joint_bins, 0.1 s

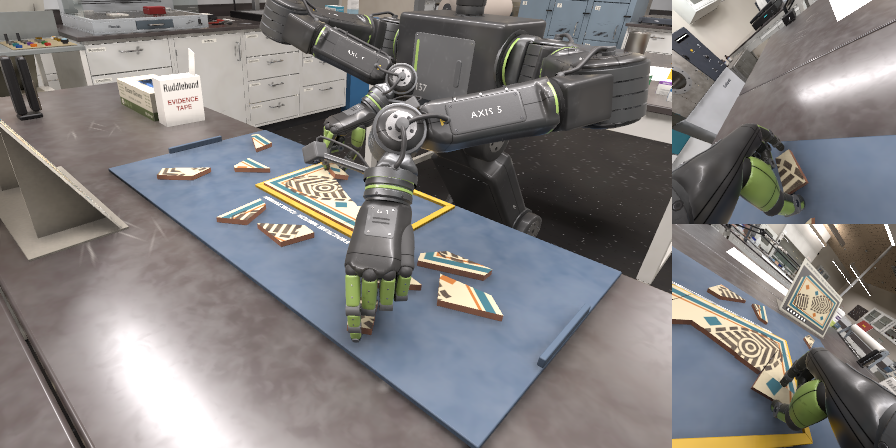R joints 102 8 -110 132 55 -109 140, 371 -32 30, 24 -8 -97, 92 -29 25, 11, tips 15 29 124, 15 65 125, 6 45 62, -10 43 56, -22 41 51. L joints 98 43 -107 75 61 -69 79, 637 348 26, 1 1 -100, -79 -62 -1, 47, tips 15 -4 125, 15 -90 125, 6 -44 74, -10 -40 66, -22 -39 60. Torso joints 402. Base. Camera 951 663 399, -56 -66 -49, -77 63 2

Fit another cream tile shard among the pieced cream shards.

128 128 128 128 128 128 128 0 128 128 128 128 128 128 128 128 128 128 128 128 128 128 128 128 128 128 128 128 128 128 125 128 128 128 128 128 128 128 128 128 128 128 128 128 128 128 128 128 128 128
